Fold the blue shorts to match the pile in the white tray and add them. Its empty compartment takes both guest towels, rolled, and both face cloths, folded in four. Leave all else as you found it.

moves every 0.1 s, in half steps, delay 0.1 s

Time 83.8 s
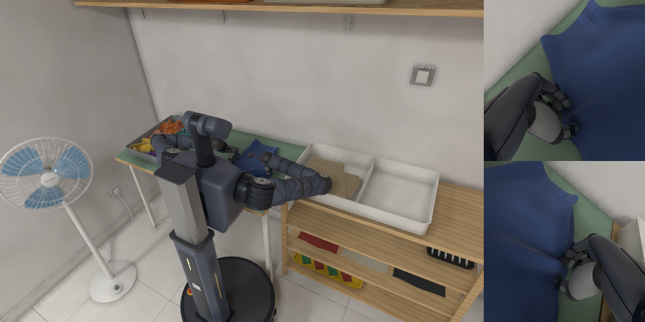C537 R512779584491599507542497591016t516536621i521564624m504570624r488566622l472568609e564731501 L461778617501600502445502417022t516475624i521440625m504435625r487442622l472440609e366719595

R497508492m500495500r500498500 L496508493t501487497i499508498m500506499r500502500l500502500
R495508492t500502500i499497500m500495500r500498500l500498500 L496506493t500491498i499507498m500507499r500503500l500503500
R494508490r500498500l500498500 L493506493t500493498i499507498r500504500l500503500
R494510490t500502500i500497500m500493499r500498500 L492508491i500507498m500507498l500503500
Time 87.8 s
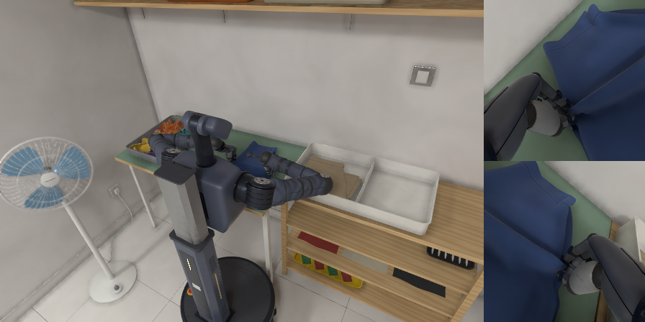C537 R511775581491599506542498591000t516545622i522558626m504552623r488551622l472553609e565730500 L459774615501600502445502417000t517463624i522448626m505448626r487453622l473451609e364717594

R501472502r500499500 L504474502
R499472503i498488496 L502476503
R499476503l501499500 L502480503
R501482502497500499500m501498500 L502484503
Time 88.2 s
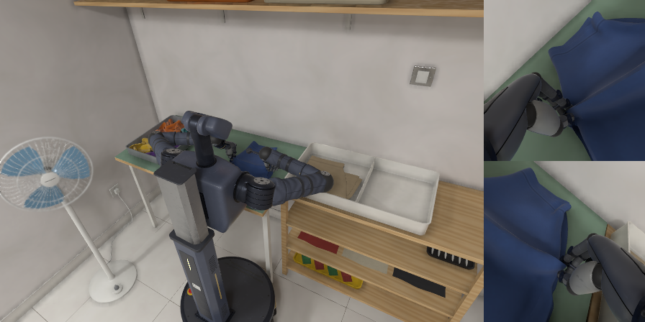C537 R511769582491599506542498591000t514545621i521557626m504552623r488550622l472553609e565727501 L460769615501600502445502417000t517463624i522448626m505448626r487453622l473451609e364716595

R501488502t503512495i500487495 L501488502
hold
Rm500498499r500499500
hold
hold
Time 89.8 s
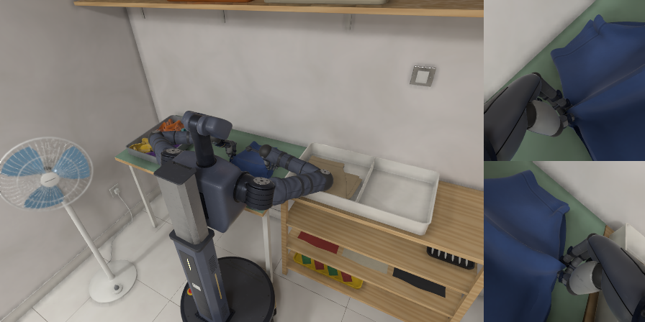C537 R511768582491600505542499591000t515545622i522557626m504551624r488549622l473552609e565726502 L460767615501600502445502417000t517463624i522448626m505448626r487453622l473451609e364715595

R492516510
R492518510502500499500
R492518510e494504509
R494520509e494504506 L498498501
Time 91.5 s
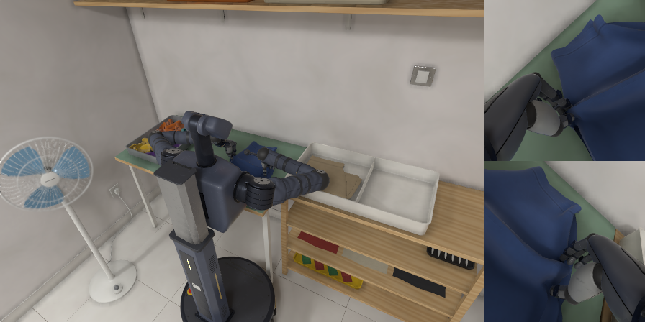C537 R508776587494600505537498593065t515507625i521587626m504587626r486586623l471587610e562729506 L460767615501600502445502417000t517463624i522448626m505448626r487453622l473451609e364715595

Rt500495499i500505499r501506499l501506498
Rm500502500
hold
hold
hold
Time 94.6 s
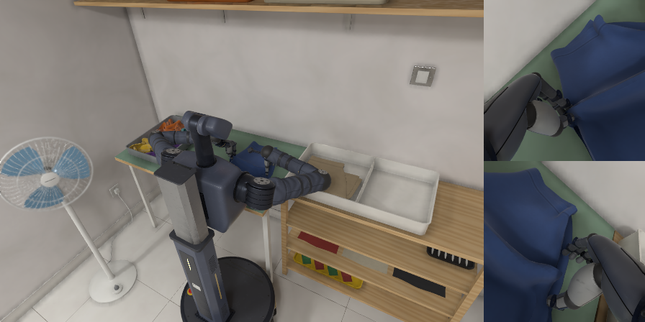C537 R512775588491600504536499593075t515502624i521591625m504592625r487592622l472593608e563728504 L460767615501600502445502417000t517463624i522448626m505448626r487453622l473451609e364715595

R500510500499500503500
R500504500
hold
hold
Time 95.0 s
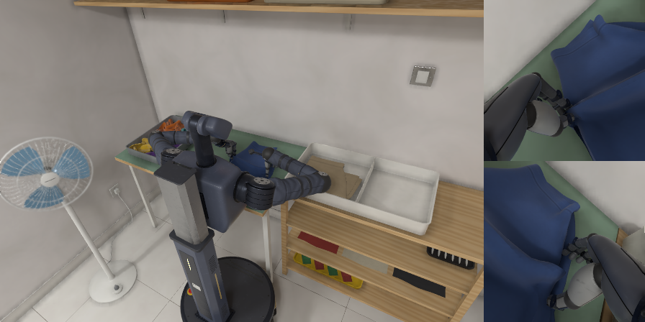C537 R512777588489599504536500593075t515502624i521591625m504592625r487592622l472593608e563730503 L460767615501600502445502417000t517463624i522448626m505448626r487453622l473451609e364715595

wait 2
R500502500
hold
R500504500
R498504501
R497506499
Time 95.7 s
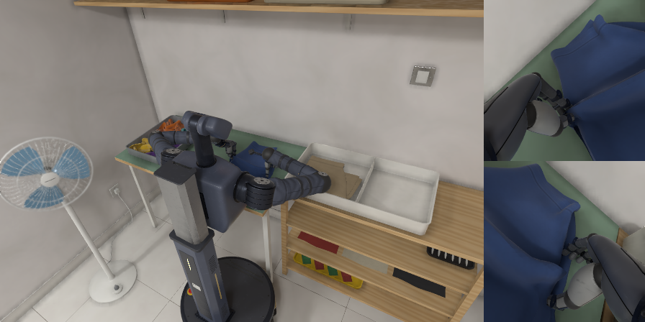C537 R512778589489599504536500593075t515502624i521591625m504592625r487592622l472593608e563730503 L460767615501600502445502417000t517463624i522448626m505448626r487453622l473451609e364715595

R499506498
R500506500
hold
R499506498
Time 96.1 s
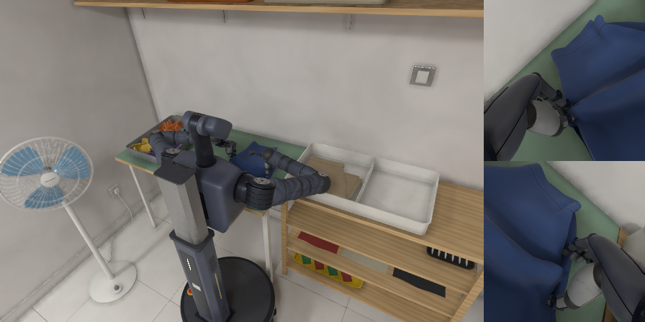C537 R512778589489599505536499593075t515502624i521591625m504592625r487592622l472593608e563731503 L460767615501600502445502417000t517463624i522448626m505448626r487453622l473451609e364715595

R499508498
Rt501500500 L500500500
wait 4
R499506498t500509500i500491500m500491500r500491500l501492501
R498506497498500501500t500512500i500488500m500488500r500488500l501488501
R496506493497500502500t500512500i500488500m500488500r500488500l500488501
R496506490t500512500i500488500m500492500r500488500l500488500
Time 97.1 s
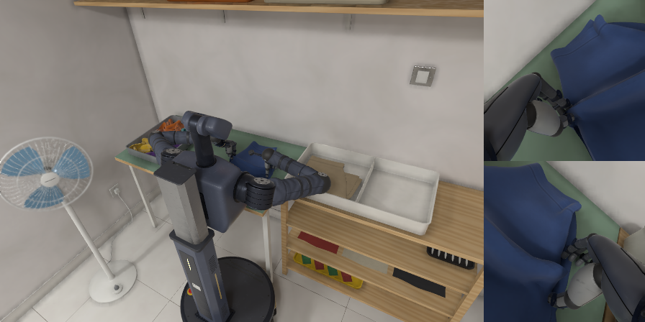C537 R512778588489599504536500593062t515508624i521582625m504587625r487582622l473583609e563731503 L460767615501600502445502417000t517463624i522448626m505448626r487453622l473451609e364715595

R496506490t500511500i500488500m500501500r500488500l500488500
R496508490t500510500i500488500r500488500l500489500
R497506492t500510500i500489500m500502500r500489500l500495500
R497506492t500510500i500494500r500495500l500495500
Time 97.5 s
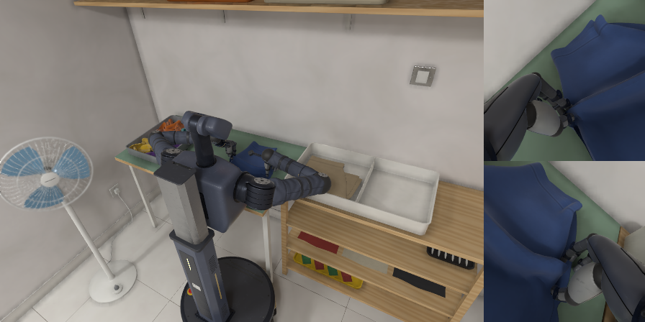C537 R511778587489599504536500593045t515518625i521568626m504588625r487568622l472569609e563731502 L460767615501600502445502417000t517463624i522448626m505448626r487453622l473451609e364715595

R497508492t500511500i500496500r500497500l500496500
R497506492t501507498i500495498m500496500r500506500l500504500
R497506492t502522493i499486496m500489500r500504500l500504500
R497508492t504534485i499479492m500484498l500503500
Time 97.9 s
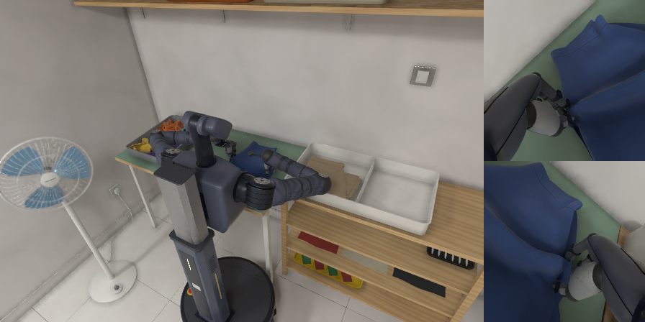C537 R511778586489599504536501593032t515528624i521561625m504590625r487567622l472569609e563731502 L460767615501600502445502417000t517463624i522448626m505448626r487453622l473451609e364715595

R496506490t504531485i499482493m500484498
R498506489t503524488i499485493m500486498r500498500l500498500
R498506489i499483493m500489499r500497500l500497500
R497506492t505521490i499480492m500493499r500496500l500496500
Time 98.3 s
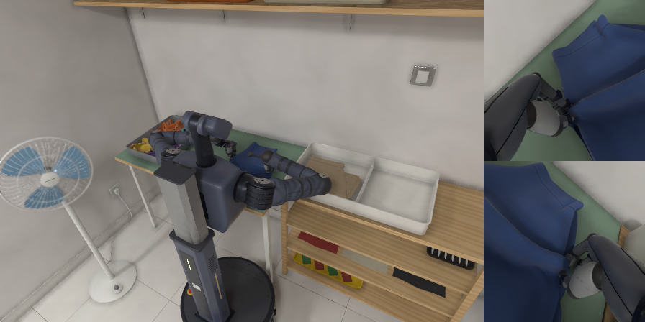C537 R510779585489599504536501593006t514545618i519556624m504575623r487567622l472569609e563732501 L460767615501600502445502417000t517463624i522448626m505448626r487453622l473451609e364715595

R497506492i500478491m500494499r500496500l500496500
R496506490t504516492i496480492r500496500l500496500
R496504490t505510496i495484494m500494500r500496500l500496500
R498506489t507506499i499484494m500495500
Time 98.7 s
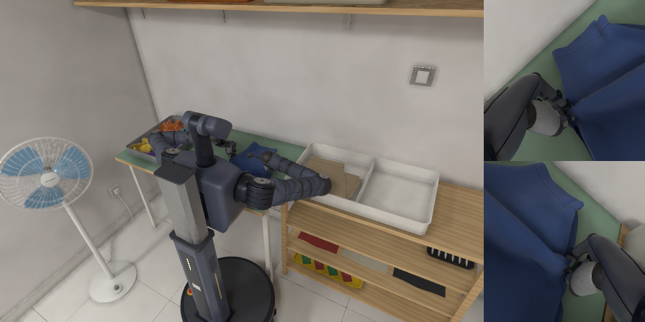C537 R509779584488599504536500593000t509552616i519555625m504574624r487562622l472564609e564732500 L460767615501600502445502417000t517463624i522448626m505448626r487453622l473451609e364715595

R501508490t508502501i502485495m500496500r500498500l500498500
R500508488t509499503i503486496m500497500r500498500l500498500
Rt508495504i501488497m500498500
Rt506494504i499491498
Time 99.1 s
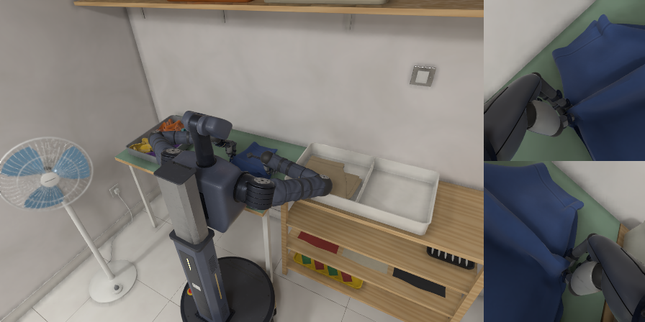C537 R509778582488599504536500593001t510549619i521553626m504576625r487559622l472561609e564732500 L460767615501600502445502417000t517463624i522448626m505448626r487453622l473451609e364715595

Rt506494503i499493498r500499500l501499500
Rt506494503i499495498r500498500l501499500
Rt505496502m500497500l500498500
Rt505497501i500497499l500499500
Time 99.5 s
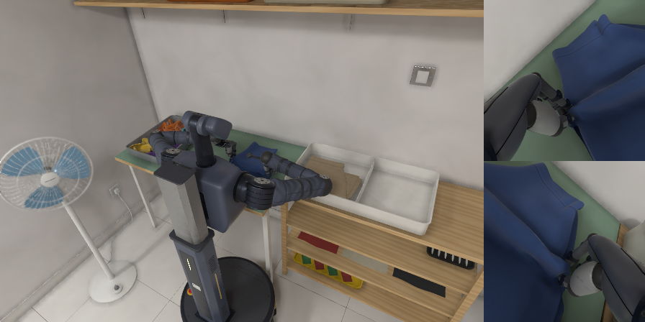C537 R509778582489599504536500593009t512540623i521551626m504577625r487557622l473559609e564732500 L460767615501600502445502417000t517463624i522448626m505448626r487453622l473451609e364715595

Rt504498501
Rt503498500i500498499
Rt502499500
hold
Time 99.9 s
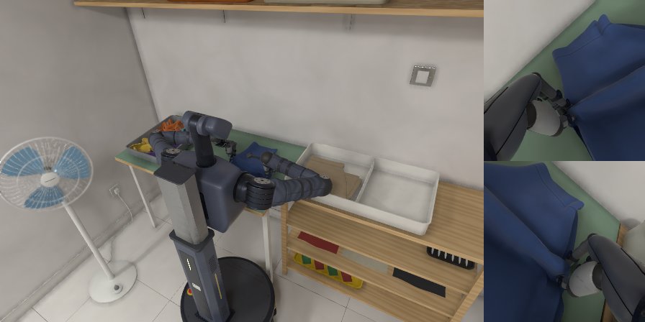C537 R509778582489599504536500593012t514537623i521550625m504577625r487557622l473559609e564732500 L460767615501600502445502417000t517463624i522448626m505448626r487453622l473451609e364715595

Rt502507499i500495499m500495500
Rt503514495i499491496m500493499
R500506496t503520492i499487495m500491499
hold
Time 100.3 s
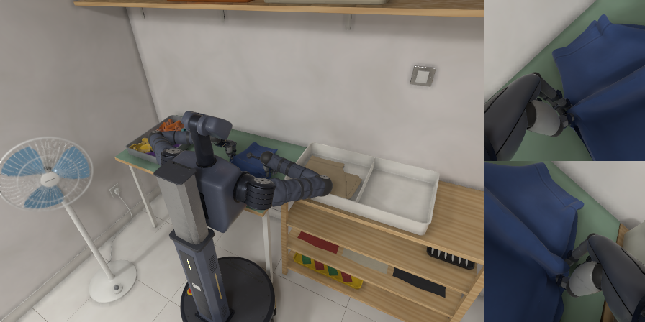C537 R509778582489599504536500593010t514539623i521550625m505577625r487557622l473559609e564732500 L460767615501600502445502417000t517463624i522448626m505448626r487453622l473451609e364715595

hold
R498506494t504516494l500499500
Rm500491498r500499500
hold
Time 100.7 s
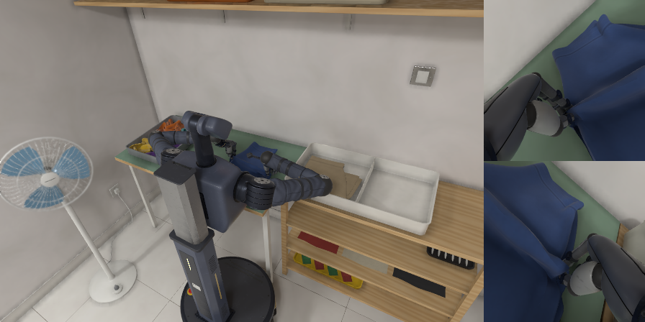C537 R509778582489599504536500593003t512545621i525549625m505575625r487557622l473558609e564732500 L460767615501600502445502417000t517463624i522448626m505448626r487453622l473451609e364715595

Rl500499500
R500504496i495487495r500499500
hold
R500506496t506513494m499492499
Rl500499500
Ri497486494
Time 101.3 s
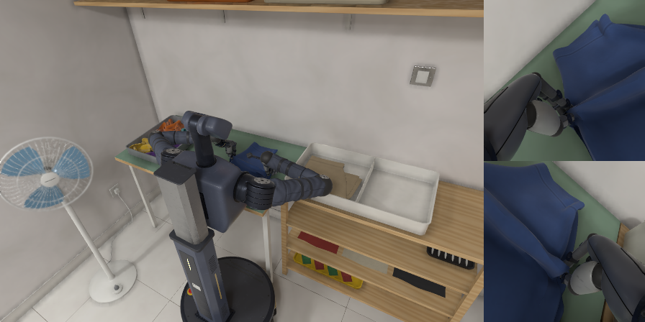C537 R509778582488599504536500593001t510545621i523549625m504572625r487555622l472557609e564732500 L460767615501600502445502417000t517463624i522448626m505448626r487453622l473451609e364715595

hold
Rr500499500
hold
Rt507513495i495490496
R500500500500500500500
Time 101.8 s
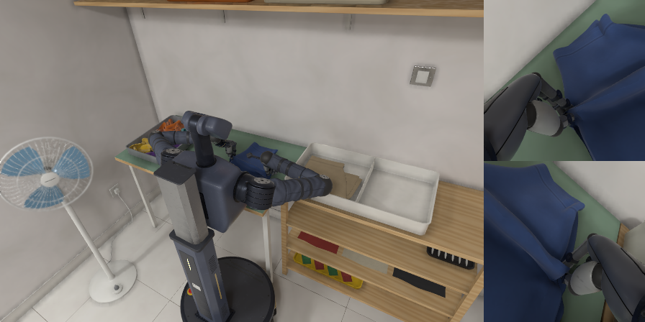C537 R509778582489599504536500593000t509546620i523547624m504572625r487554622l472556609e564732500 L460767615501600502445502417000t517463624i522448626m505448626r487453622l473451609e364715595

R501496497
R501494494i500486494
R502488496497502499500i501486494
R502478499
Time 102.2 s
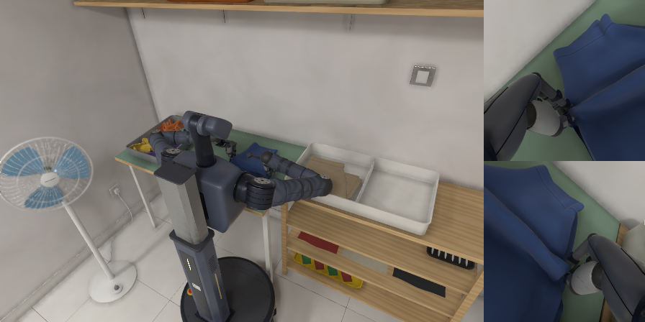C537 R509777582489599504536501593000t506547620i520548625m504567624r487554622l472556609e564731500 L460767615501600502445502417000t517463624i522448626m505448626r487453622l473451609e364715595

R502474499t511513495m500498499l500499500
R502474499t510514495r500499500
R503474501
R503472501
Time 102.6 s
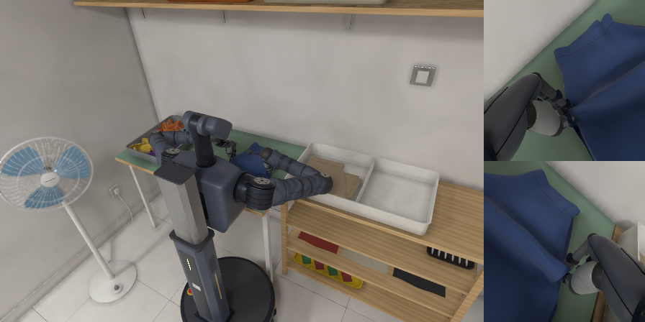C537 R510772582489599503537501593000t507547620i522545624m504565623r487554622l472555609e565730500 L460767615501600502445502417000t517463624i522448626m505448626r487453622l473451609e364715595

R502474499r500499500l500499500
R502474499
R502478499m500499500
R502484499
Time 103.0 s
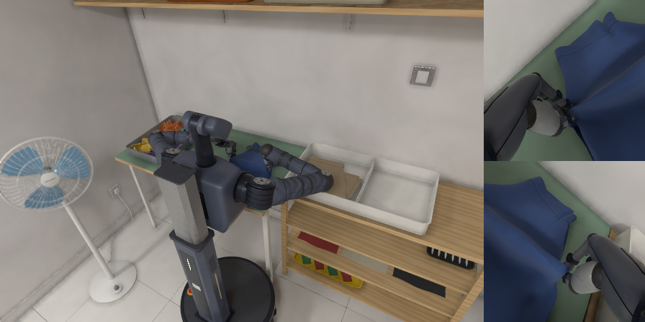C537 R510766582489599503537501593000t507547620i522545624m504565623r487553622l472554609e565727501 L460767615501600502445502417000t517463624i522448626m505448626r487453622l473451609e364715595

R502492499
hold
hold
R500500500
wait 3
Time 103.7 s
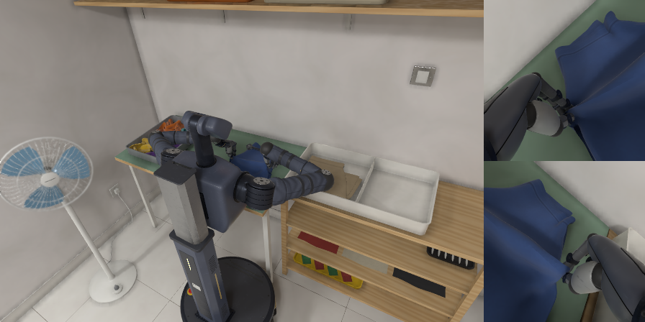C537 R510765582489599503537501593000t507547620i522545624m504564623r487552622l472554609e565726501 L460767615501600502445502417000t517463624i522448626m505448626r487453622l473451609e364715595

R500506500501502497500
R501514502500504496500
R501522502498506494500
R502528503499506491500e491502513
R502530503498506489500
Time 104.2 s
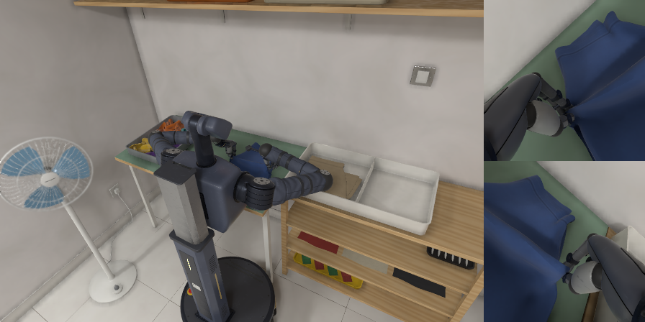C537 R510768582492600503539500592000t507547620i522545624m504564623r487552622l472554609e564727503 L460767615501600502445502417000t517463624i522448626m505448626r487453622l473451609e364715595

R502528503498506489500
R499524503497504492500
R501516502500504496500
R501506502501502497500
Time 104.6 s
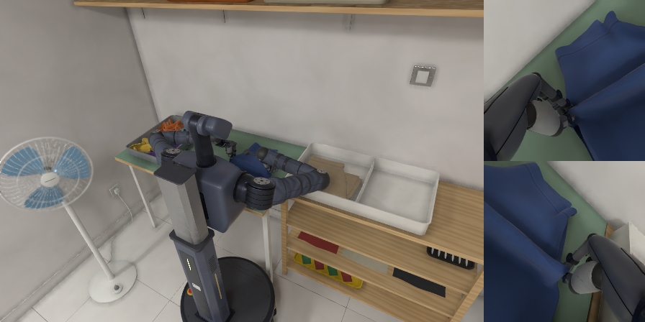C537 R511774583499600501543499590000t507548620i522545624m504564623r487552622l472554609e562728505 L460767615501600502445502417000t517463624i522448626m505448626r487453622l473451609e364715595

R500502500 Lm500507497
hold
hold
R500498500t509509497i498494497m500502501r500503500l500503501 Lt501482493m500507497
R500496500t508490503i499511502m500510502r500510501l497512502 Li497515494
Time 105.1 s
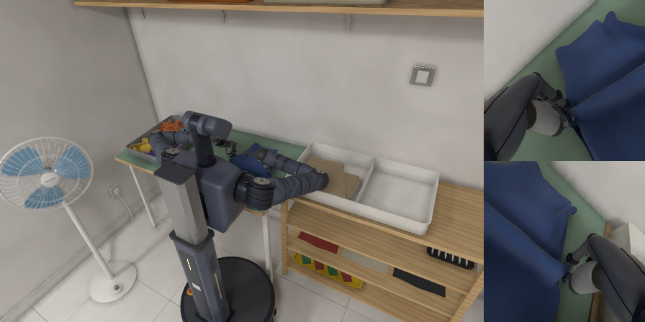C537 R511775583500600502544498590000t507548620i522545624m504564623r487553622l472555610e561729506 L460767615501600502445502417000t517463624i522448626m504448626r487453622l473451609e364715595

Rt507468505i501533504m500518502r500528501l499526501
Rt507460504i500537503m500518501r500530500l501527500 Lt501481493i499516494
Rt503468501i499529499l502518499
Rt501485499l502510498 Lm501507497
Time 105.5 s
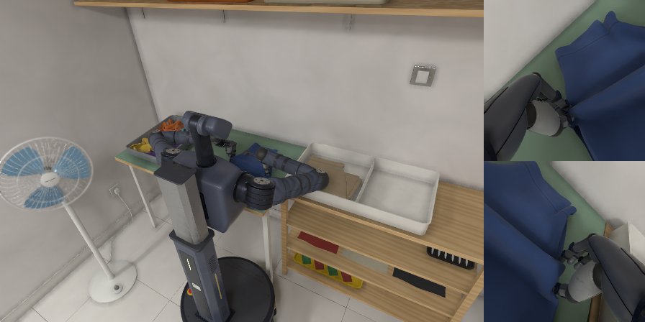C537 R511775583500600502544498590055t515513625i522580627m504584625r487583622l472584611e562729506 L460767615501600502445502417000t518464624i526450626m504449626r487453622l473451609e364715595

hold
Rt500499500 Li492512495m501507497
Lt500479492
Li494513494
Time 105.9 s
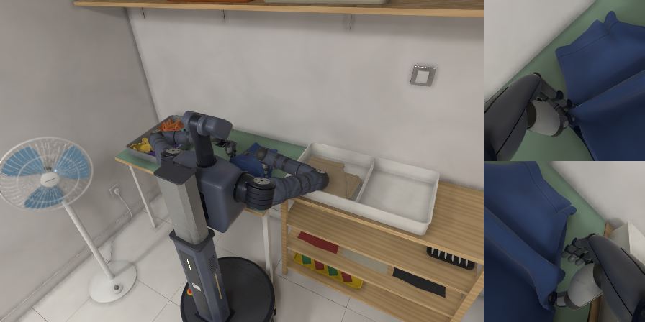C537 R511774583500600502544498590063t515508624i521585625m504585625r487586622l472588609e562729506 L460767615501600502445502417000t515464624i523449626m504450626r487453622l473451609e364715595

Li499515494
hold
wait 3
R498498501
R497496502
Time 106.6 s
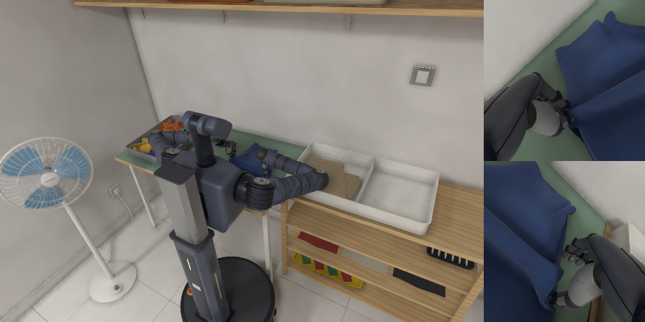C537 R511774583500600502544498590063t515508624i521585625m504585625r487586622l472588609e562729506 L460767615501600502445502417000t515464624i521450626m505451626r487453622l473451609e364715595

R493494504
R493494507497498499500
R493492507
R493492507500500500500
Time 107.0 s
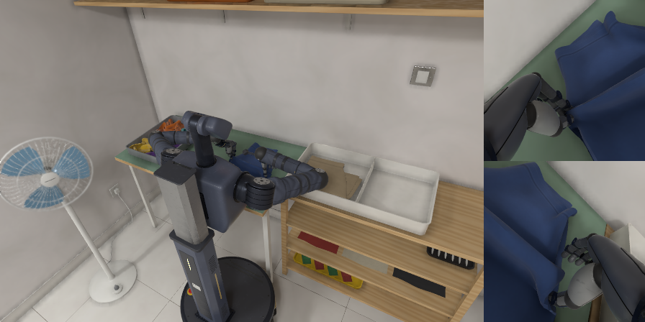C537 R510773584501600500543499590063t515508624i521585625m504585625r487586622l472588609e560728508 L460767615501600502445502417000t515464624i521450626m505451626r487453622l473451609e364715595

R491492508
R491494508
R494494506
R498496504
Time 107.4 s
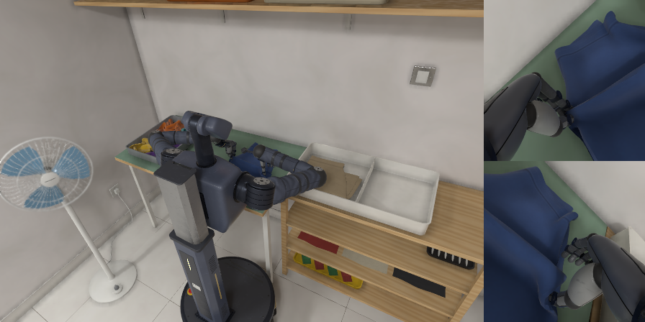C537 R508772586500600501543499590063t515508624i521585625m504585625r487586622l472588609e559728510 L460767615501600502445502417000t515464624i521450626m505451626r487453622l473451609e364715595

R498498501
hold
hold
R498504501
R497508499
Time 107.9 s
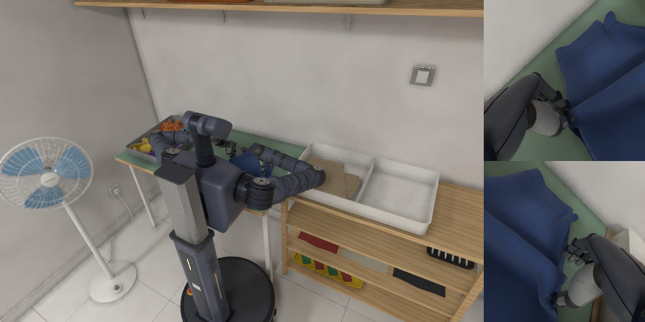C537 R508772586500600501543499590063t515508624i521585625m504585625r487586622l472588609e559728510 L460767615501600502445502417000t515464624i521450626m505451626r487453622l473451609e364715595

R497514499
R496516500
R496516500
R494516499
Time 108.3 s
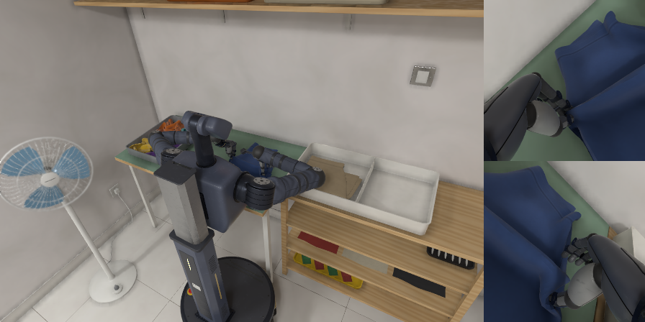C537 R507774586500600501543499590063t515508624i521585625m504585625r487586622l472588609e558730510 L460767615501600502445502417000t515464624i521450626m505451626r487453622l473451609e364715595

R496514498
R497510499
hold
R500502500
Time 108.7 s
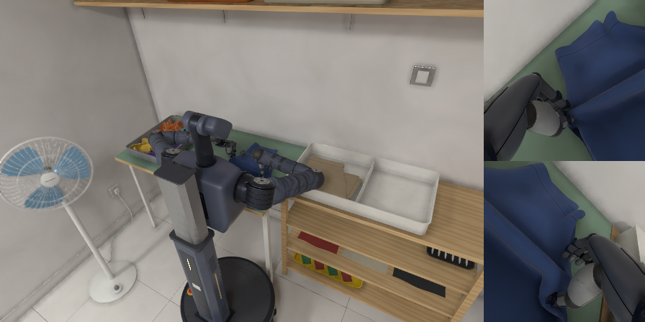C537 R506777586500600501543499590063t515508624i521585625m504585625r487586622l472588609e557731510 L460767615501600502445502417000t515464624i521450626m505451626r487453622l473451609e364715595

hold
hold
Rt500501500
R500502500
hold
hold
Rt501500500
R500502500
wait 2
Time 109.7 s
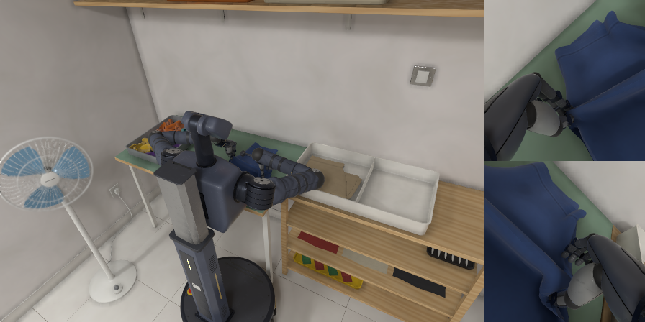C537 R506778586500600501543499590062t515508624i521585625m504585625r487586622l472588609e557731510 L460767615501600502445502417000t515464624i521450626m505451626r487453622l473451609e364715595

hold
Rt500505500i500494500m500495500r500495500l500496500
hold
R500502500t500505500m500495500r500495500l500496500
Rt500505500i500495500m500495500r500495500l500497500
Ri500495500m500495500r500495500l500496500
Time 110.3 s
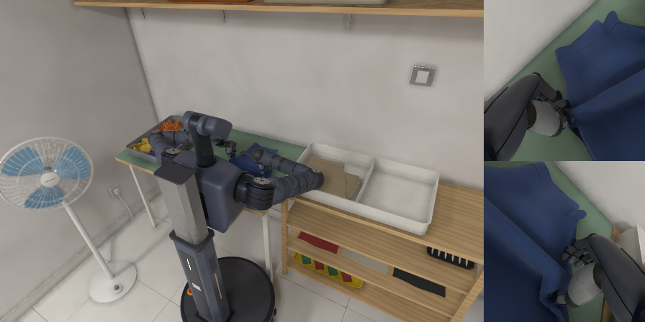C537 R506778586500600501543499590053t515513624i521581625m504580625r487581622l473584610e557731510 L460767615501600502445502417000t515464624i521450626m505451626r487453622l473451609e364715595

Rt500504500i500495500m500495500r500495500
Rt500504500i500495500m500495500r500494500l500497500
Rt500504500i500495500m500495500r500494500l500497500
R500502500t500504500i500495500m500495500r500494500l500497500
